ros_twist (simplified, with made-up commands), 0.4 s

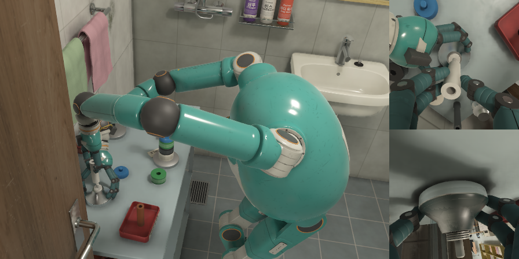R 585 66 781, -2 71 -70, -100 6 8, 73, tips 0 -48 145, 12 48 146, -12 36 146. L 587 67 909, 0 -1 -100, -51 86 -1, 11, tips 0 15 145, 12 -14 146, -12 -14 147. Base. Camera 361 991 1766, -7 -79 -60, -100 4 6

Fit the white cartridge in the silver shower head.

right_twist: {linear: {x: 0.000, y: 0.000, z: 0.000}, angular: {x: 0.00, y: 0.00, z: 0.00}}
right_gripper: {position: 0.058}
right_thumb: {thumb_x: 0.000, thumb_y: 0.000, thumb_z: 0.000}
right_index: {index_x: 0.000, index_y: 0.000, index_z: 0.000}
right_middle: {middle_x: 0.000, middle_y: 0.000, middle_z: 0.000}
left_twist: {linear: {x: -0.011, y: 0.004, z: -0.037}, angular: {x: -0.08, y: -0.09, z: 0.00}}
left_gripper: {position: 0.001}
left_thumb: {thumb_x: 0.000, thumb_y: 0.000, thumb_z: 0.000}
left_index: {index_x: 0.000, index_y: 0.000, index_z: 0.000}
left_middle: {middle_x: 0.000, middle_y: 0.000, middle_z: 0.000}
cmd_vel: {linear: {x: 0.000, y: 0.000}, angular: {z: 0.000}}
